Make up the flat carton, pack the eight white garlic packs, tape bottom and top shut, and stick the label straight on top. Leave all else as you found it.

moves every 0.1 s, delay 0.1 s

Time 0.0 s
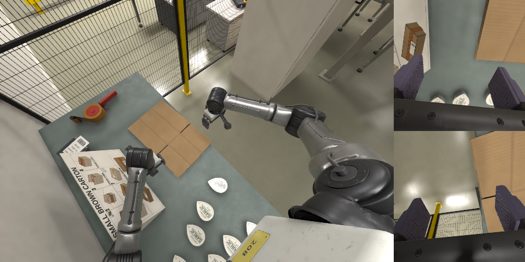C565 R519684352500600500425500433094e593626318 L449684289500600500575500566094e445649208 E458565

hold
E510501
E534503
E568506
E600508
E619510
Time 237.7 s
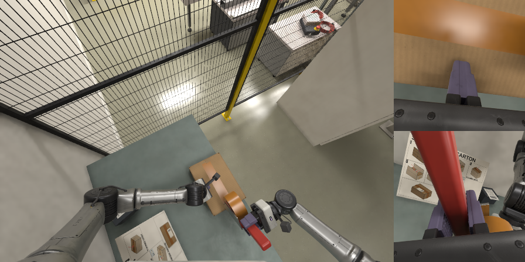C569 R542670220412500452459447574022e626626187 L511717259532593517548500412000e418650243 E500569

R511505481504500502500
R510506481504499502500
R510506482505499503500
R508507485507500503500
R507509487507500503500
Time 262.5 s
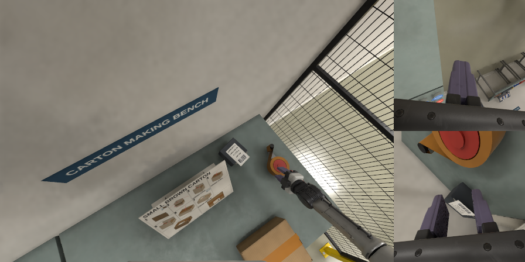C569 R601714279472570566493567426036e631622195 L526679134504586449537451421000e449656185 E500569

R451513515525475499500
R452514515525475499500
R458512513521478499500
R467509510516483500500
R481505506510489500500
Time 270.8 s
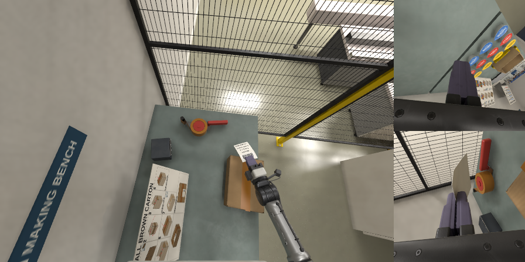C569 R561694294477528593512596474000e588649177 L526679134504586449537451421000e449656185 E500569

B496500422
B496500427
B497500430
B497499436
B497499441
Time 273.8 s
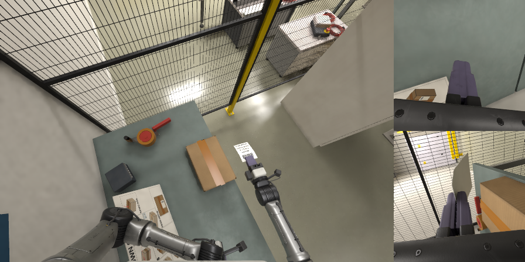C569 R560694294477528593512596474000e587649177 L522692196532590472513466407000e428656228 E500569

R482506497498498500500 L487511564511500497500
R467510494497496501500 L486510564511500499500e482485531
R455514492495494501500 L485510565511499500500e484484530
R449516491494493501500 L483509565511498502500e485484527
R449515491495493500500 L481508563511498503500
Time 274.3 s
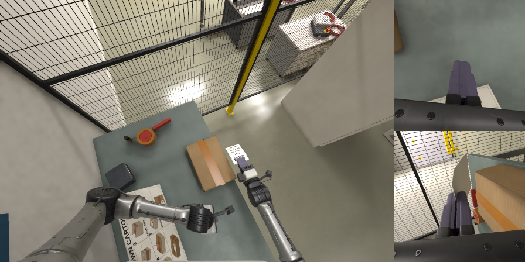C569 R548698291472532590512595470000e582651177 L516698229536593489511484402000e418649245 E500569

R460512492496494500500 L481507563512497504500
R474508495497496500500 L481508564512497505500
R489504498 L483508564511496505500
L485508564509495504500e497487520
L492509564506493502500e504488520
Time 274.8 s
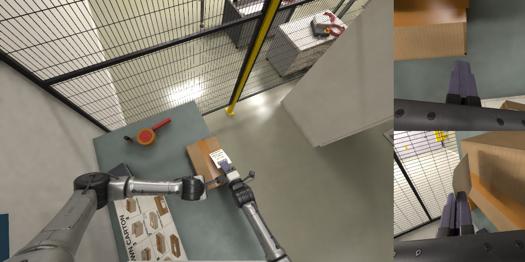C569 R531704288464538586515593466000e575653179 L506702263529595509517504402000e412642255 E500569

L500510564503492500500
L510512561499490497500
L516512555495489495500
L517509542494490495500
L514506527495492496500
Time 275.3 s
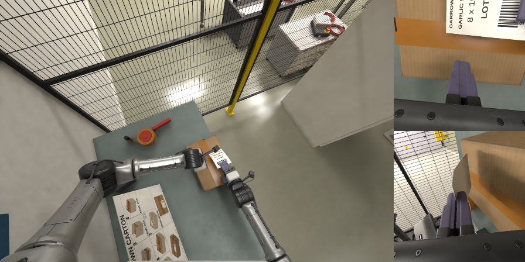C569 R531704288464537586515593466000e575653179 L507708295529595515532506405000e420638264 E500569

L507504512
hold
L500500500500500499500
hold
hold
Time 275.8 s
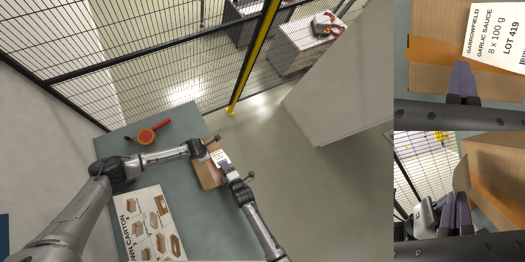C569 R531704288464537586515593466000e575653179 L511709302531594513539500408000e426638266 E500569

R500511500496500499500 L505500502
R500521500492500497500 L511500504
R500524500491500496500 L519499508
R500522499492500496500 L523499510
R500521499492500497500 L526500511
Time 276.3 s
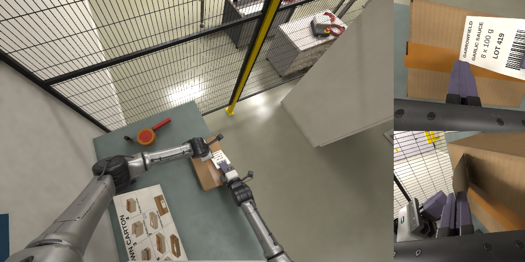C569 R531710288466546582518589458000e574654182 L515710303532594513539500408000e430638267 E500569

R500519500493500497500 L525500511
R500516500494500498500 L521500509
R500513500495500498500 L514501506
R500507500 L507509503
R500503500 L502517502
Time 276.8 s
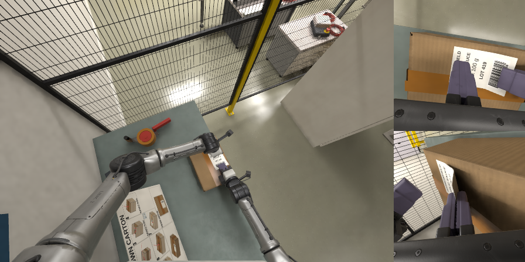C569 R531719288468556576522583448000e572656186 L526710308532594513539500408000e443637269 E500569

L501523499
L500523499
L500518500
L500512500
L500509500
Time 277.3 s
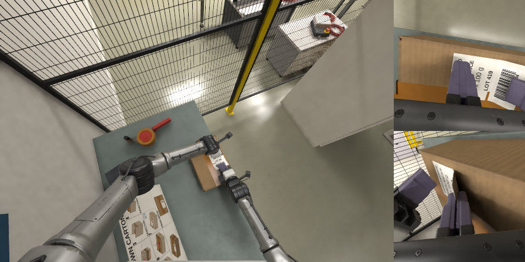C569 R531720288468557576522582447000e572656186 L527720309532594513539500408000e451638266 E500569

L499508500
L500505500
hold
hold
hold
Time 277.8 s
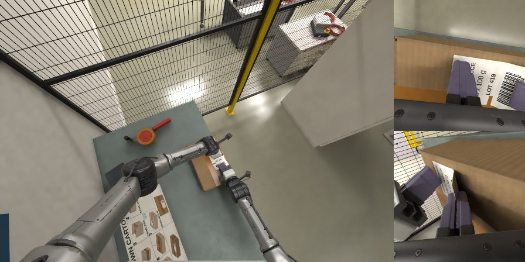C569 R531720288468557576522582447000e572656186 L527722309531594513539500408000e452639265 E500569

R500499500500500500513
hold
hold
hold
hold
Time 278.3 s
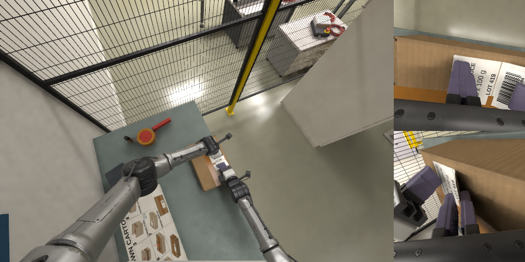C569 R531720288468557576522582447012e572656186 L527722309531594513539500408000e452639265 E500569

R502501495
R504501491
R506501486
R507500484
R507492485
